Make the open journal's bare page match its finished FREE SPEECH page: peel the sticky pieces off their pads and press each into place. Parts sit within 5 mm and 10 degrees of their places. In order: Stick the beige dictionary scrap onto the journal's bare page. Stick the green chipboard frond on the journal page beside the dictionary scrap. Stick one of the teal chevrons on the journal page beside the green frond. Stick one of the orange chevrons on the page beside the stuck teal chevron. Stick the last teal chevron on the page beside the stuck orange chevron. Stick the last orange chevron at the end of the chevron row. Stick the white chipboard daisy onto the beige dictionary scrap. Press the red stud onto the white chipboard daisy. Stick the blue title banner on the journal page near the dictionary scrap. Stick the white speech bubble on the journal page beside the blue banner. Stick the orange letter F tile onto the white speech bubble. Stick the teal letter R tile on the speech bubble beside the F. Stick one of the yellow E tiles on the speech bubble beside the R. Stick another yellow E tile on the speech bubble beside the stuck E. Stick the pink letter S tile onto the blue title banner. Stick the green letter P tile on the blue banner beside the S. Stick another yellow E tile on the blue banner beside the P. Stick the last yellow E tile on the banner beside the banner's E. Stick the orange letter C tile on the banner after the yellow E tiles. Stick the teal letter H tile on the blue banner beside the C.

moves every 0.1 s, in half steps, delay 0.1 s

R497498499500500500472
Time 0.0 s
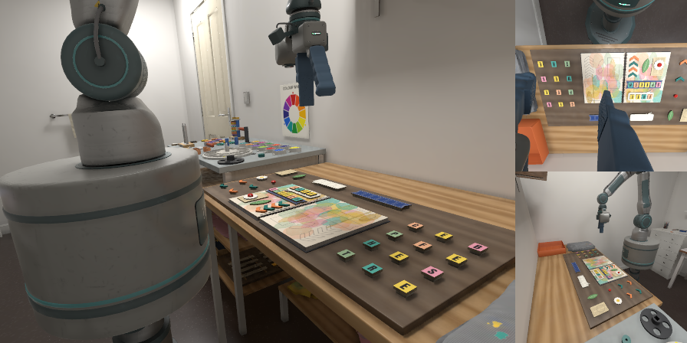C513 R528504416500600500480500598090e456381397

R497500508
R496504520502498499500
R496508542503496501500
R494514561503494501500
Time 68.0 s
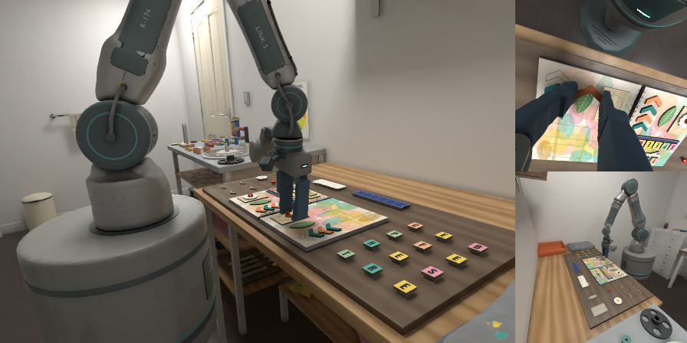C513 R515567410495599510452489587038e477419397

R521508456496500497500
R512506474
R505502488
hold
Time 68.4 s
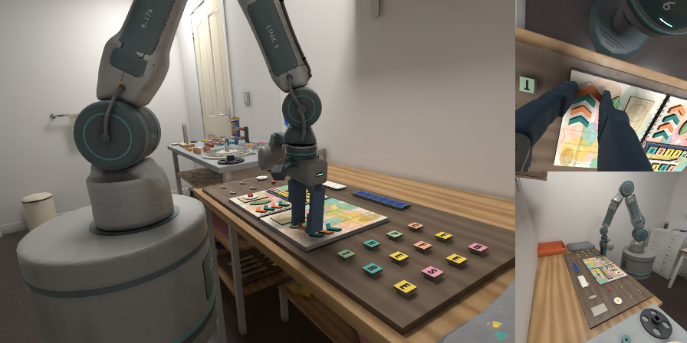C513 R519569402496600509452490587038e480420394

hold
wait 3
R499498503
hold
hold
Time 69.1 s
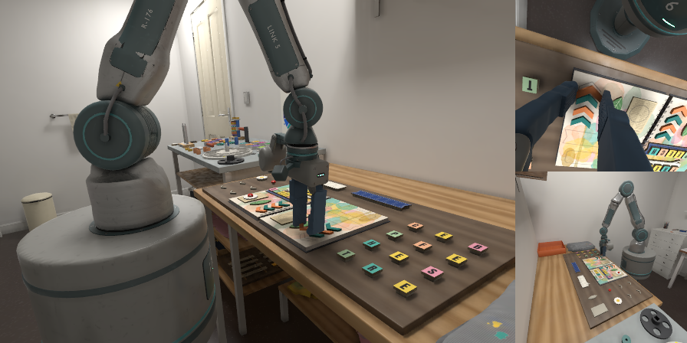C513 R520569402496600508452491587038e480420394

hold
R497510499
R497522499
R498524501
R498518501497500499500
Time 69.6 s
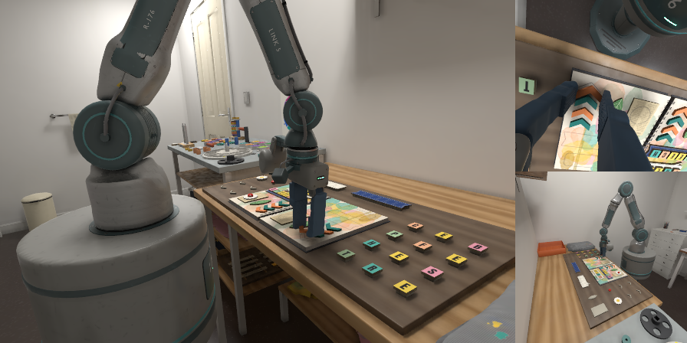C513 R520571402496600508452491587038e482421394

R498510501
R498504501500500500510
R500500500500500500504
hold
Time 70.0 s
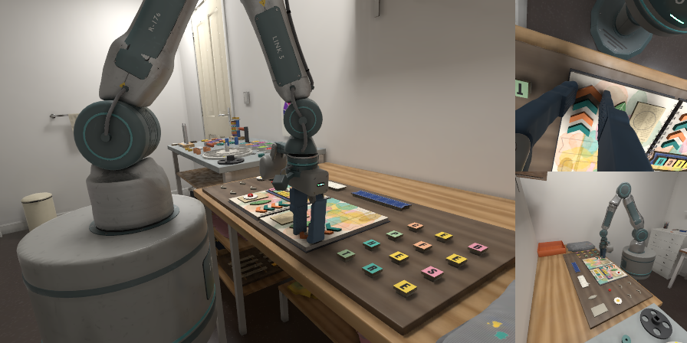C513 R520574402496600508452491587040e485423395

R499500498
hold
hold
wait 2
R496490502
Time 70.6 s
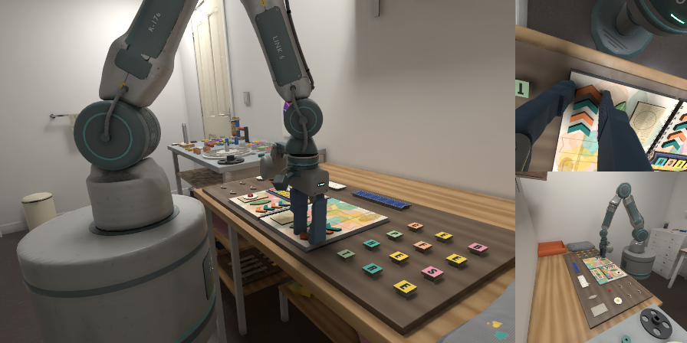C513 R520574402496600507452492587042e485423395

R496482497
R497482475
R495492453
R496504460
